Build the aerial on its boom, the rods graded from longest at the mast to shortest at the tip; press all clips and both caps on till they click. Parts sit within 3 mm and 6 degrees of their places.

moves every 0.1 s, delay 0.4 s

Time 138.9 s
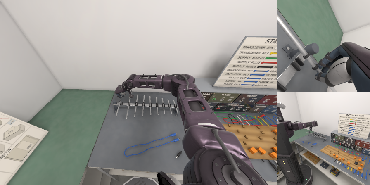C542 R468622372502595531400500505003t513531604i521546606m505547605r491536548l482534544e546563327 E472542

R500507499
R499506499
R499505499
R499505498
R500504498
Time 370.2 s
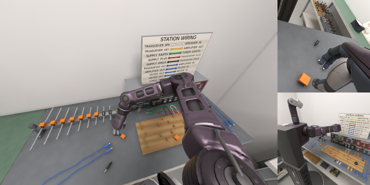C542 R475631311500600500447500415031t513518604i520561605m505561605r492534555l482533550e546562328 E472542

R499499498500499500500
R499499499
hold
R500500499
R500505499
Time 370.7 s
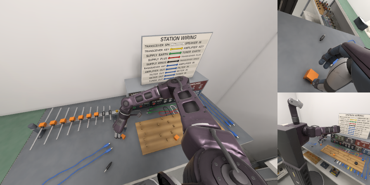C542 R475638311500600500447500415031t513518604i520561605m505561605r492534555l482533550e544565327 E472542

R499511498
R499514498
R499514499
R499512499
R499509499t500504500i500495500m500495500
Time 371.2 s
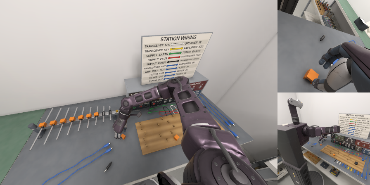C542 R475639311500600500447500415031t513518604i520561605m505561605r492534555l482533550e543566327 E472542

R500506499
R500504499t500504500i500495500m500495500
Rt500503500i500495500m500495500
Rt500503500i500495500m500495500
Rt500499500i500495500m500497500
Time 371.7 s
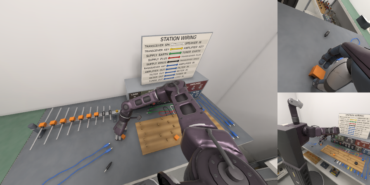C542 R475646311500600500447500415029t513519604i520560605m505560605r492534555l482533550e542570327 E472542

Rt500504499i499499499m500499499
Rt501509498i499498499m500498499r500500498l500500498
Rt501511498m500498499l501500498
R500498499i500496499m500496499r500500497
R500490499i499495499l501500498
